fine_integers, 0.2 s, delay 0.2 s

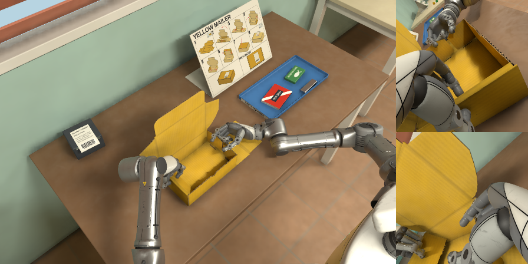R 655 -101 860, 3 99 -10, 100 -4 -5, 28, tips 14 20 134, 16 81 136, 6 47 80, -11 43 72. L 674 121 836, 0 -9 -100, 5 100 -9, 11, tips 16 -31 122, 18 -69 123, 7 -47 76, -11 -44 68. Base. Camera 187 486 1901, 43 -43 -79, -71 -70 0
65482,-10107,85979,-13281,-12232,-11496,2810,1356,2004,13401,1627,8126,13557,648,4742,8002,-1089,4342,7154,67357,12080,83620,-742,-31349,1371,1106,1648,-3091,12175,1830,-6914,12281,664,-4720,7570,-1055,-4429,6757,0,0,0

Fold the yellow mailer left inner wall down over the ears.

65461,-10135,85097,-13289,-12119,-11467,3364,1249,1660,13405,1327,8526,13457,638,4708,8043,-1088,4347,7091,67759,12395,83418,-733,-31341,1353,0,1671,-4317,11858,1942,-5803,11922,664,-4720,7470,-1053,-4422,6617,2,1,0
